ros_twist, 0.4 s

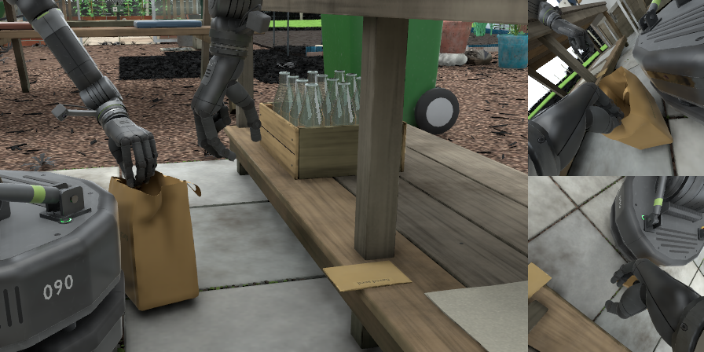R 313 -335 334, 38 -27 -88, -73 50 -47, 36, tips 15 21 125, 24 72 126, 6 73 126, -10 40 66, -21 39 60. L 379 -28 206, -12 -32 -94, 33 88 -34, 0, tips 13 -40 124, 21 -46 124, 4 -47 125, -12 -47 122, -27 -49 109. Camera -448 -853 550, 81 51 -28, 53 -85 -1

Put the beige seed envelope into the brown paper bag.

right_twist: {linear: {x: -0.088, y: -0.212, z: -0.114}, angular: {x: -0.24, y: -0.28, z: -0.21}}
right_gripper: {position: 0.037}
right_thumb: {thumb_x: 0.000, thumb_y: 0.000, thumb_z: 0.000}
right_index: {index_x: 0.000, index_y: 0.000, index_z: 0.000}
right_middle: {middle_x: 0.000, middle_y: 0.000, middle_z: 0.000}
right_ring: {ring_x: 0.000, ring_y: 0.000, ring_z: 0.000}
right_little: {little_x: 0.000, little_y: 0.000, little_z: 0.000}
left_twist: {linear: {x: 0.000, y: 0.000, z: 0.000}, angular: {x: 0.00, y: 0.00, z: 0.00}}
left_gripper: {position: 0.000}
left_thumb: {thumb_x: 0.000, thumb_y: 0.000, thumb_z: 0.000}
left_index: {index_x: 0.000, index_y: 0.000, index_z: 0.000}
left_middle: {middle_x: 0.000, middle_y: 0.000, middle_z: 0.000}
left_ring: {ring_x: 0.000, ring_y: 0.000, ring_z: 0.000}
left_little: {little_x: 0.000, little_y: 0.000, little_z: 0.000}
